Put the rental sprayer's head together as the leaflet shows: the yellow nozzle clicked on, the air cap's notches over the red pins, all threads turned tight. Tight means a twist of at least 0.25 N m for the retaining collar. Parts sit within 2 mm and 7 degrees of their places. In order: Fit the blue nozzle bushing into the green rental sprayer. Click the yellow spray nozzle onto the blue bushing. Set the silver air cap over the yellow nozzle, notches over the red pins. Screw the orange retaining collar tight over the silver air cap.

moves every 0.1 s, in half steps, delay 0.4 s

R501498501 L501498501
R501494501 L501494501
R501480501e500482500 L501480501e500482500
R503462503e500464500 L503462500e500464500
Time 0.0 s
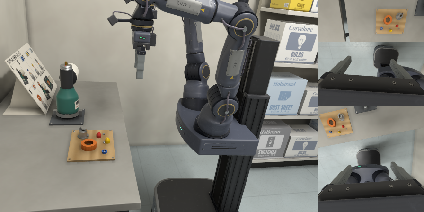C522 R484543555500600500486500599110e536506610 L487554453500600500486500599110e562508468

R504448502e500454500 L503448500e500454500
R504446502e499456499 L503446503e497456500
R501454501e499458499 L501452501e497458500
R501458501e500456500 L501456501e500456500
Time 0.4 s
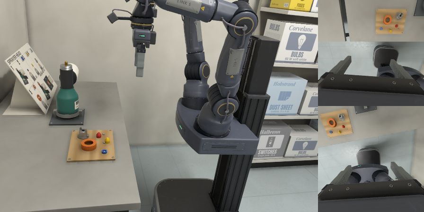C522 R484540555500600500486500599110e535505610 L486552453500600500486500599110e562508468

R501468501e501456501 L501466501e503454500
R501482501e503472503 Le503472500
hold
hold
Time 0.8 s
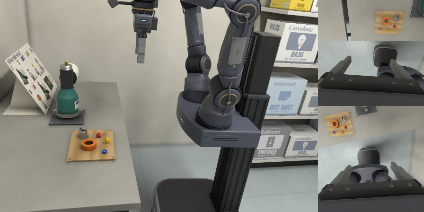C522 R484530555500600500486500599110e535496610 L487541453500600500486500599110e562498468

hold
hold
hold
B506505500
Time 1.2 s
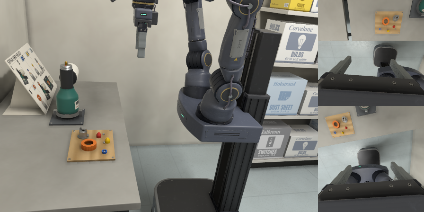C522 R484527555500600500486500599110e536490610 L486539453500600500486500599110e562492468

B516514500
L500500497 B528524500
B538532500
B544538500
B546540500
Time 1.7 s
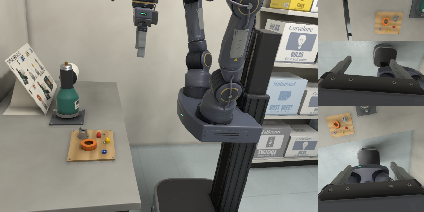C522 R483527555500600500486500599110e535490610 L486538453500600500486500599110e562492468

B546540500
B542536500
B535530500
B524521500
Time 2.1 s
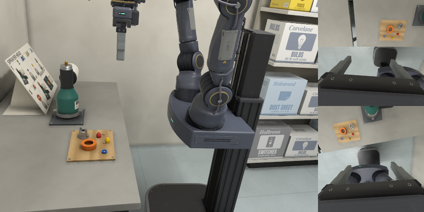C522 R469527539500600500486500599110e523490596 L472539436500600500486500599110e550492454

L507494507 B512511500
hold
hold
hold
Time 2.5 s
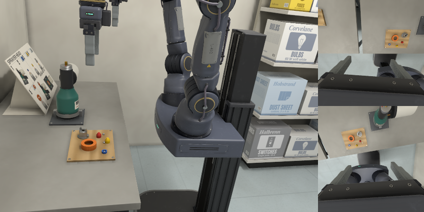C522 R454527522501600500486500599110e508490578 L457539419500600500486500599110e535492436

hold
hold
hold
hold
